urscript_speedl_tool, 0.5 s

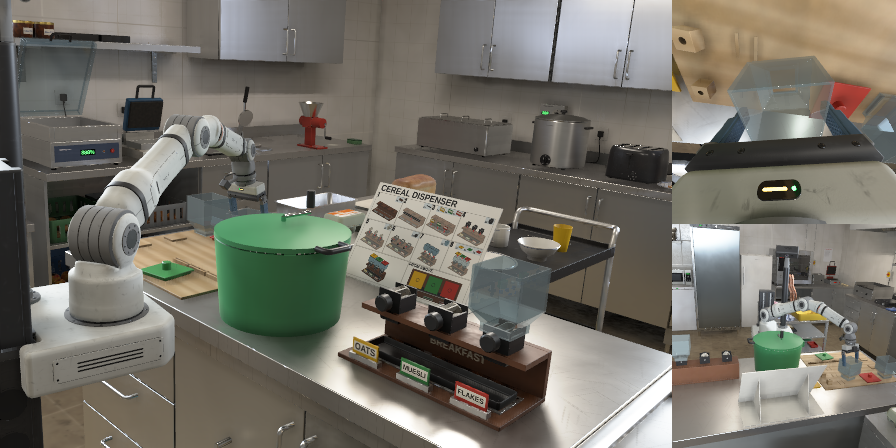R -241 520 2064, 11 98 18, -87 0 50, 104. Base. Camera 641, 1 25 97, 100 -5 0

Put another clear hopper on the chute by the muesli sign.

speedl(in_tool([-0.003, -0.015, -0.034, 0.00, 0.00, 0.00]), a=5)
rq_move(38)
set_base([0.000, 0.000, 0.000])
